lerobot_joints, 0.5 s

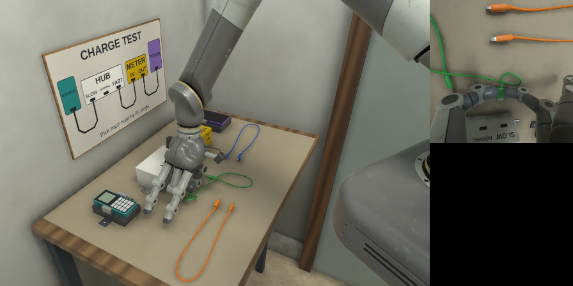R joints -10 54 12 101 -12 32 -106, 551 216 6, -7 12 -99, -48 87 14, 9, tips 0 -18 158, 30 123 159, 0 14 160, -30 122 159. Torso joints 849. Base. Camera -57 481 591, 73 -42 -54, -51 -86 0
{"j1.pos": -10.1, "j2.pos": 53.7, "j3.pos": 12.0, "j4.pos": 100.9, "j5.pos": -12.3, "j6.pos": 32.3, "j7.pos": -106.3, "grip.pos": 6, "thumb_x.pos": 0.0, "thumb_y.pos": -18.0, "thumb_z.pos": 157.6, "index_x.pos": 30.3, "index_y.pos": 122.7, "index_z.pos": 158.7, "middle_x.pos": 0.0, "middle_y.pos": 14.1, "middle_z.pos": 160.2, "ring_x.pos": -30.3, "ring_y.pos": 122.1, "ring_z.pos": 158.8, "t1.pos": 849.3, "forward.pos": 0.0, "left.pos": 0.0, "turn_left.pos": 0.0}

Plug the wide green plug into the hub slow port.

{"j1.pos": -9.8, "j2.pos": 51.7, "j3.pos": 12.4, "j4.pos": 101.7, "j5.pos": -12.5, "j6.pos": 33.6, "j7.pos": -106.6, "grip.pos": 0, "thumb_x.pos": 0.0, "thumb_y.pos": -12.4, "thumb_z.pos": 155.2, "index_x.pos": 30.3, "index_y.pos": 113.8, "index_z.pos": 165.7, "middle_x.pos": 0.0, "middle_y.pos": 5.5, "middle_z.pos": 156.3, "ring_x.pos": -30.3, "ring_y.pos": 114.6, "ring_z.pos": 165.2, "t1.pos": 849.3, "forward.pos": 0.3, "left.pos": 0.0, "turn_left.pos": 0.0}
